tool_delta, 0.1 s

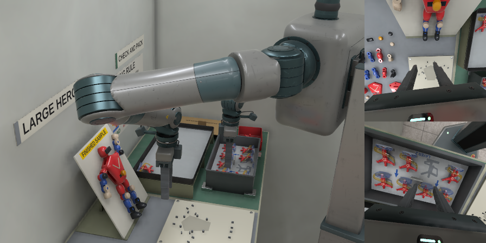R 201 840 1476, 0 100 0, -12 0 -99, 54. L -34 756 1136, 0 100 0, 12 0 99, 54. Base. Camera 907, 1 41 91, 100 -2 0

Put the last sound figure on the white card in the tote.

R479509463499498509500 L500500500500500500500 B500500500
